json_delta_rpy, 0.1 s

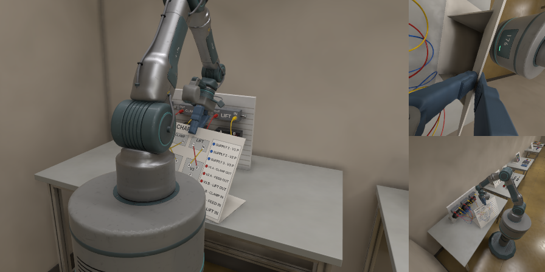R 428 81 249, -50 7 -86, -85 13 50, 2. Base. Camera -542 -455 593, 85 43 -31, 46 -89 3

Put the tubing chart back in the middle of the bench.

{"arm": {"position": {"x": 9.0, "y": 1.2, "z": -0.1}, "rotation": {"roll": 0.0, "pitch": 0.0, "yaw": -0.2}, "grip": 0.00}}
